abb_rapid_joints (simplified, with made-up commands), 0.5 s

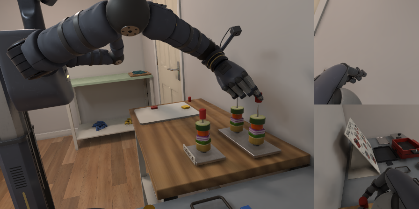R joints 110 43 -127 80 -120 92 -9, 646 -475 168, 56 -34 -75, -50 -86 2, 6, tips 15 30 125, 16 59 126, 6 44 66, -10 42 58, -21 41 53. L joints 81 21 -46 122 16 -93 113, 552 16 476, 67 -67 -31, -74 -57 -36, 96, tips 15 12 123, 21 -106 124, 4 -106 125, -13 -107 122, -28 -104 102. Torso joints 703. Camera 207 -906 324, 30 91 -28, 94 -33 -9
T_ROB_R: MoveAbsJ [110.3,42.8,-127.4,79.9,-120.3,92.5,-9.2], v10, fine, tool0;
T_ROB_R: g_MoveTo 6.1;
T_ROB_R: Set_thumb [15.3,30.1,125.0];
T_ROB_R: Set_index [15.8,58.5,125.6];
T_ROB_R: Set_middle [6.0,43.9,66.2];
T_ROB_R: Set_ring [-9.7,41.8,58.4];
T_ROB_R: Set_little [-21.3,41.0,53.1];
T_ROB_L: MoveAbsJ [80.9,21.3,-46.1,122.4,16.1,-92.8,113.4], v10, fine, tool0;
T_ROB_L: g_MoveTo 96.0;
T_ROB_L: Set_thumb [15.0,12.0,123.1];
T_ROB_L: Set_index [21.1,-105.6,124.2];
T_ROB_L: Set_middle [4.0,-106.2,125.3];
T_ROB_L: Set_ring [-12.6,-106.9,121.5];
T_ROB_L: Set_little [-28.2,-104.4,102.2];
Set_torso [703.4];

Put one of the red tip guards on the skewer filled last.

T_ROB_R: MoveAbsJ [107.6,42.8,-126.9,79.6,-121.6,91.7,-7.6], v50, fine, tool0;
T_ROB_R: g_MoveTo 0.0;
T_ROB_R: Set_thumb [15.5,37.0,123.5];
T_ROB_R: Set_index [16.7,52.3,123.7];
T_ROB_R: Set_middle [5.9,43.9,66.4];
T_ROB_R: Set_ring [-9.8,41.8,58.3];
T_ROB_R: Set_little [-21.0,41.0,53.2];
